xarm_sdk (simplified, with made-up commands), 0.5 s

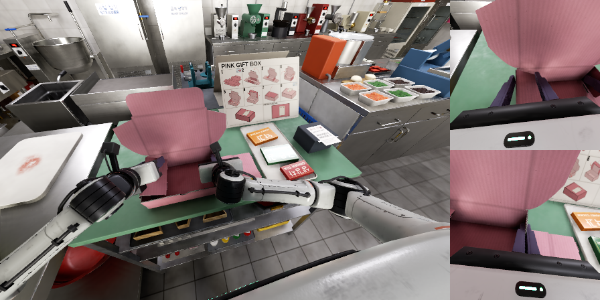R 538 -86 34, 85 -2 -53, -3 -100 0, 2. L 536 134 71, 81 -11 -58, -2 -99 16, 55. Base. Head -15 46. Camera 147 -22 478, 67 -19 -72, -27 -96 0
right.set_servo_cartesian([538.1, -86.0, 34.1, -179.9, -58.2, -1.6])
right.set_gripper_position(17)
left.set_servo_cartesian([536.5, 134.2, 71.5, 164.8, -52.9, 11.0])
left.set_gripper_position(366)
base.move(0.0, 0.0, 0.0)
head.move(-15.4, 45.8)

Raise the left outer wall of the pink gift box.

right.set_servo_cartesian([535.6, -83.5, 25.8, -179.6, -59.8, -1.4])
right.set_gripper_position(3)
left.set_servo_cartesian([534.6, 132.5, 59.2, 156.9, -50.4, 16.6])
left.set_gripper_position(358)
base.move(-0.1, 0.1, 0.0)
